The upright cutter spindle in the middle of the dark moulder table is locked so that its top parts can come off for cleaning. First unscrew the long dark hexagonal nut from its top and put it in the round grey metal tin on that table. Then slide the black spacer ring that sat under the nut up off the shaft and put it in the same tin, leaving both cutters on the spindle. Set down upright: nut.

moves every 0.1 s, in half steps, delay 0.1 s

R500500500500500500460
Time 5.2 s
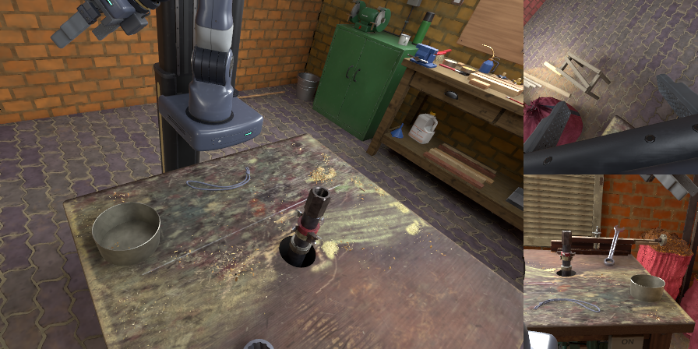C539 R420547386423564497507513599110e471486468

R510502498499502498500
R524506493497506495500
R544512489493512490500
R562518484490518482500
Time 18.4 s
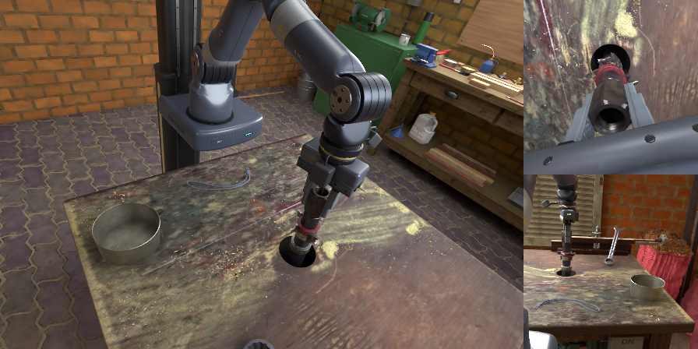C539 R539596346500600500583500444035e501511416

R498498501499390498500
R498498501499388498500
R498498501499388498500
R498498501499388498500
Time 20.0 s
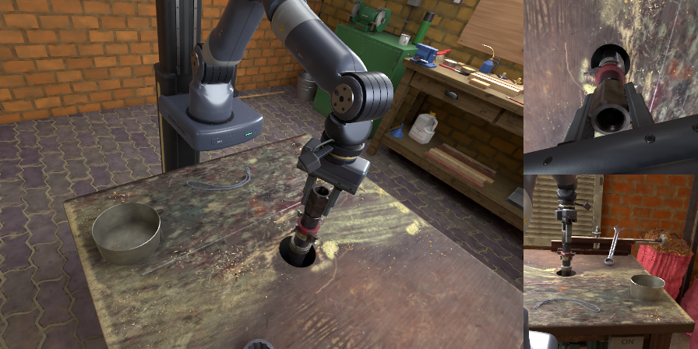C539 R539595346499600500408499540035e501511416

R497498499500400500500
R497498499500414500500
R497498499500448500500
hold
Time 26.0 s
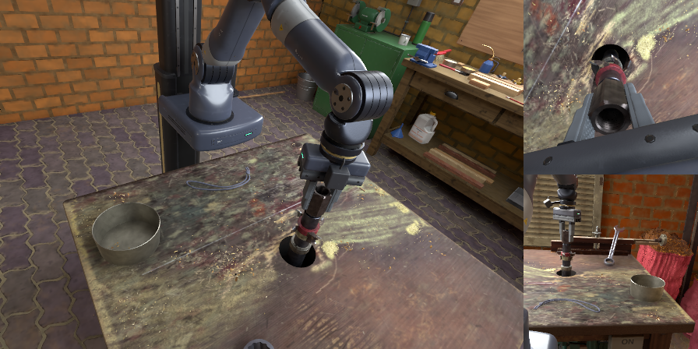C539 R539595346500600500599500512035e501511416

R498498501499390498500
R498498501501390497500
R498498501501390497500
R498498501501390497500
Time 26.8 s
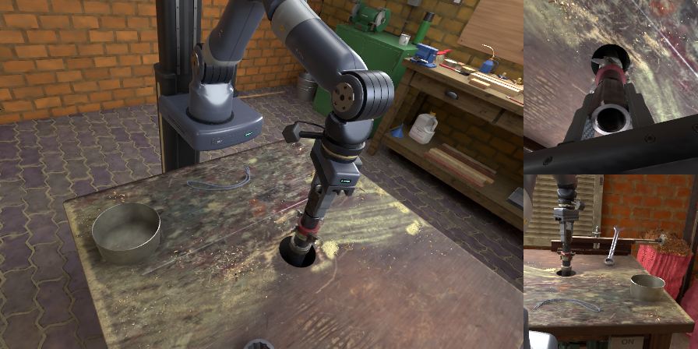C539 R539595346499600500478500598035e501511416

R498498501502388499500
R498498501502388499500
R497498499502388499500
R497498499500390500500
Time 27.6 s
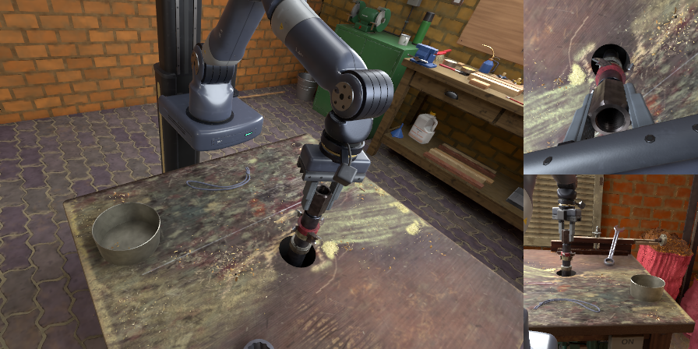C539 R539595346500600500404499473035e501511417

hold
hold
R497498499500500500515
hold
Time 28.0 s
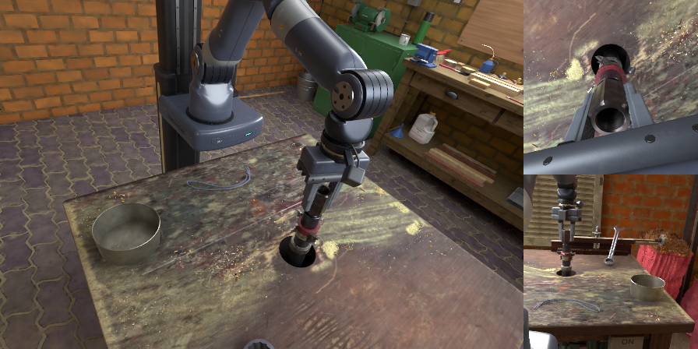C539 R539595346500600500405499470035e501511417

hold
hold
R499498503500520500500
R499498503500554500500
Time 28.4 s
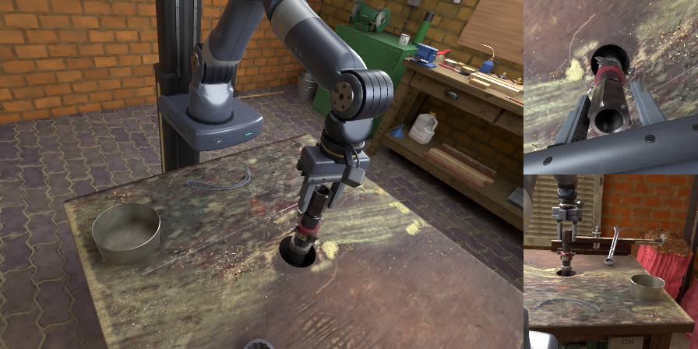C539 R539595346500600500405499470050e501511416

R498498501500584500500
R498498501500600500500
R497500502502606499500
R497500502502610499500
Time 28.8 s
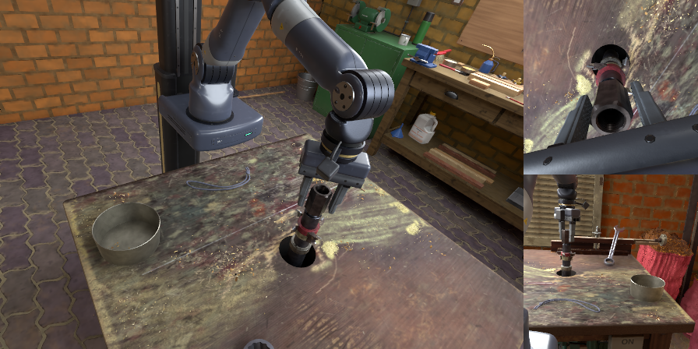C539 R539594346499600500406499535050e501511416

R498498501500610500500
R501498502500610500500
R499498503500610500500
R498498501500612500500
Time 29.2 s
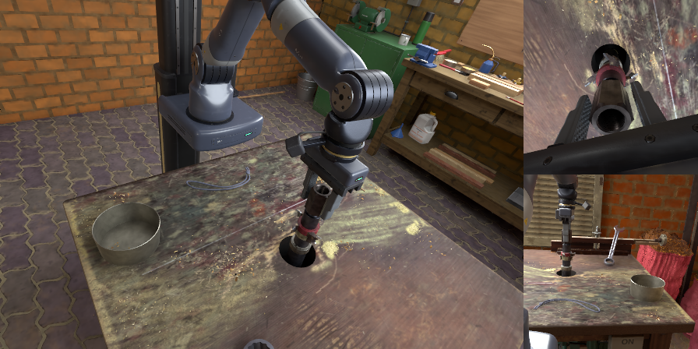C539 R539595346500600500453500588050e501511416

R498498501500612500500
R498498501502610499500
R498498501502610499500
R498498501500610500500
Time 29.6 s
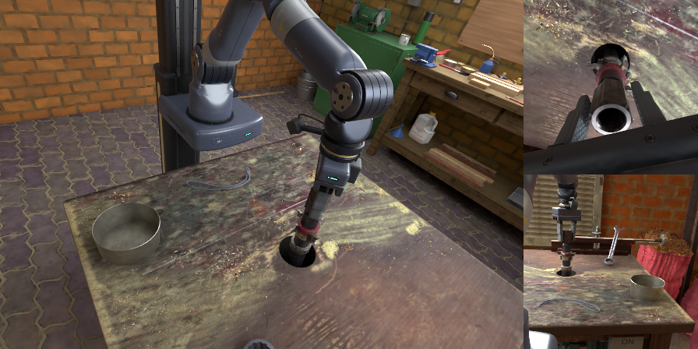C539 R539594346500600500534499594050e501511416

R498498501500612500500
R498498501500610500500
R498498501500612500500
R499500503502612499500
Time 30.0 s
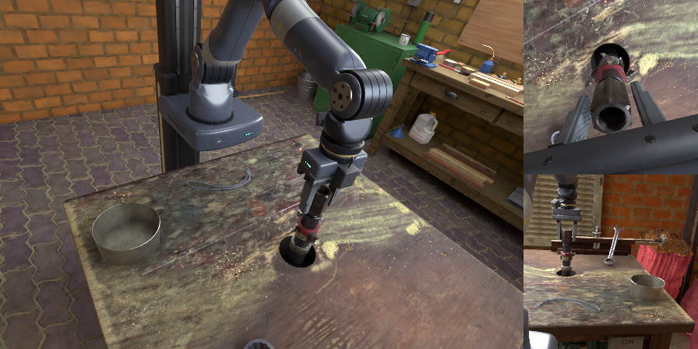C539 R539594346500600500592500538050e501511416

R498500501502610499500
R498498501500610500500
R498498501500612500500
R498498501500610500500
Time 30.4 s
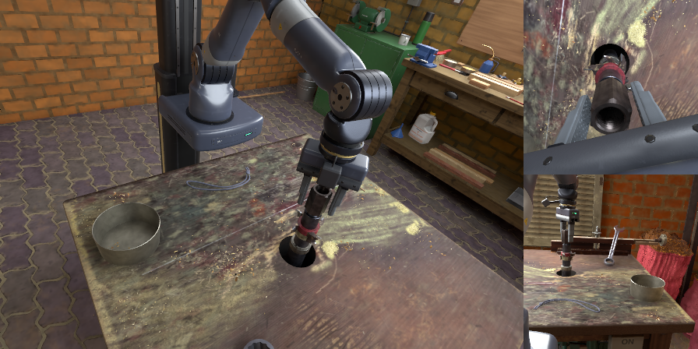C539 R539595346500600500590500457050e501511417

R498498501500612500500
R498498501500612500500
R498498501500606500500
R498498501500598500500
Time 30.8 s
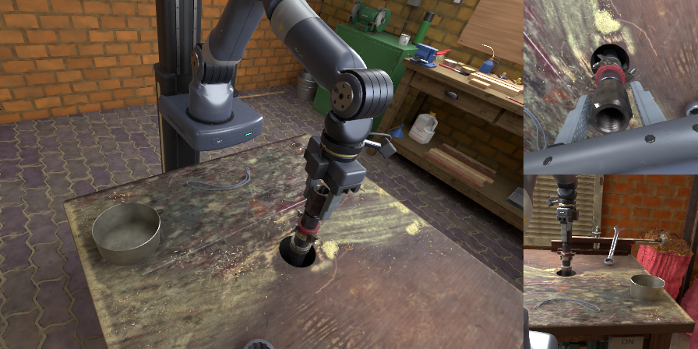C539 R539594346500600499520500402050e501511417

R498498501500570500500
R497500502500534500500
hold
R498498501
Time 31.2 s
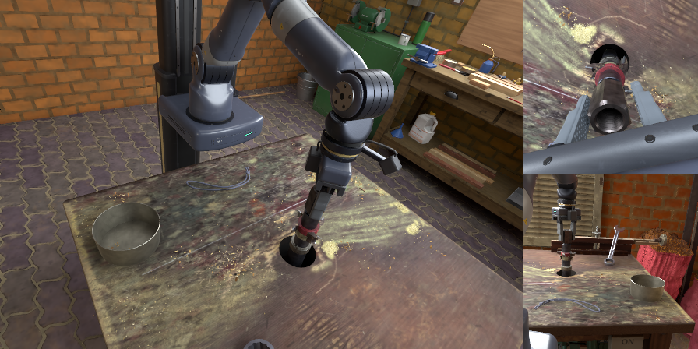C539 R539595346499600500478500402050e501511417

R498496501500498500460
R499498503500498500460
R498498501499500498460
R498498501499500498464
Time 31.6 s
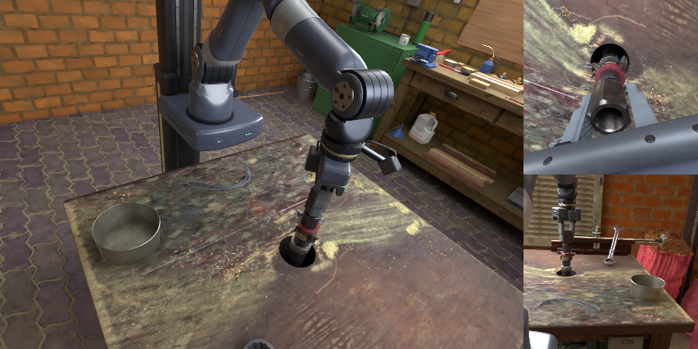C539 R539594346499600500479500402036e501511417

hold
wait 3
R498498501499464498500
R498498501499426498500
R498498501499404498500
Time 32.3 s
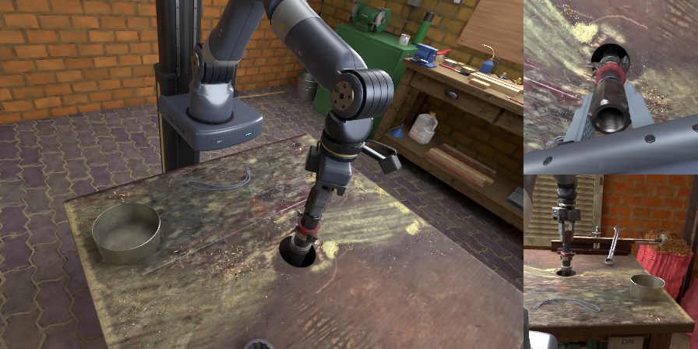C539 R539594346500600500489500401035e501511417

R498498501499392498500
R498498501499388498500
R498498501499390498500
R498498501499390498500
